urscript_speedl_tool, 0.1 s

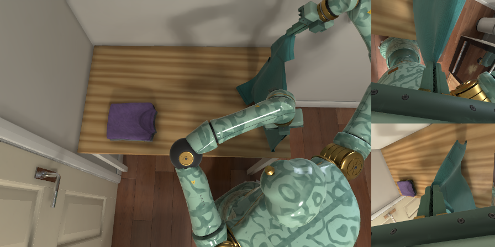R 349 798 597, -51 86 7, 86 51 -2, 3. L 317 880 269, 37 93 -1, 93 -37 -3, 3. Base. Camera 2015, -3 95 31, 100 3 0

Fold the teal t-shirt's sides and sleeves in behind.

speedl(in_tool([-0.017, -0.001, -0.123, 0.14, 0.05, 0.03]), a=5) # right
rq_move(254) # right
speedl(in_tool([-0.027, 0.100, -0.074, -0.23, -0.02, -0.02]), a=5) # left
rq_move(252) # left
set_base([0.000, 0.000, 0.00])
